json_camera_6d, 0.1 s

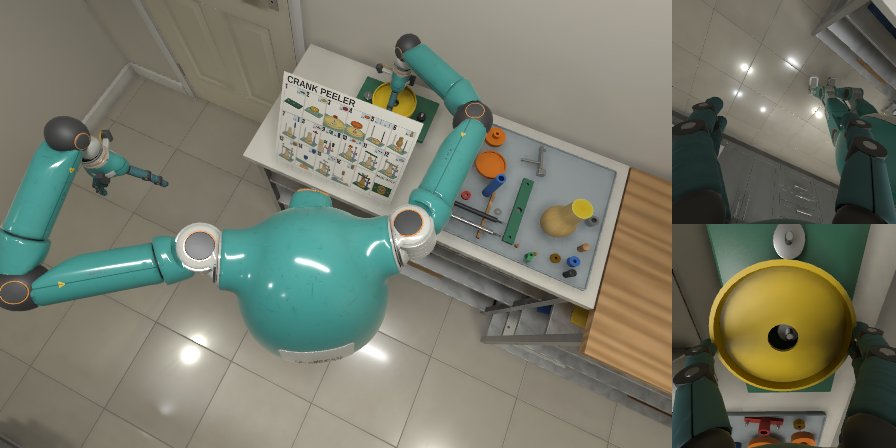R 199 -420 1250, -1 30 95, 39 -88 28, 126, tips 0 -82 141, 12 78 144, -12 79 143. L -511 -98 925, 0 30 95, 100 -8 3, 126, tips 0 75 145, 12 -74 147, -12 -74 147. Base. Camera 1131, 0 -30 -95
{"right": {"position": [0.199, -0.420, 1.250], "rotation": [-0.919, -0.378, 0.109, 0.394, -0.875, 0.281], "gripper": 0.126, "thumb": [0.000, -0.082, 0.141], "index": [0.012, 0.078, 0.144], "middle": [-0.012, 0.079, 0.143]}, "left": {"position": [-0.511, -0.098, 0.925], "rotation": [-0.088, -0.949, 0.301, 0.996, -0.084, 0.027], "gripper": 0.126, "thumb": [0.000, 0.075, 0.145], "index": [0.012, -0.074, 0.147], "middle": [-0.012, -0.074, 0.147]}, "base": [0.000, 0.000, 0.000]}

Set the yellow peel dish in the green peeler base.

{"right": {"position": [0.201, -0.420, 1.253], "rotation": [-0.919, -0.377, 0.113, 0.394, -0.876, 0.279], "gripper": 0.126, "thumb": [0.000, -0.067, 0.147], "index": [0.012, 0.066, 0.149], "middle": [-0.012, 0.065, 0.148]}, "left": {"position": [-0.511, -0.098, 0.925], "rotation": [-0.088, -0.950, 0.301, 0.996, -0.083, 0.027], "gripper": 0.126, "thumb": [0.000, 0.075, 0.145], "index": [0.012, -0.074, 0.147], "middle": [-0.012, -0.074, 0.147]}, "base": [0.000, 0.000, 0.000]}
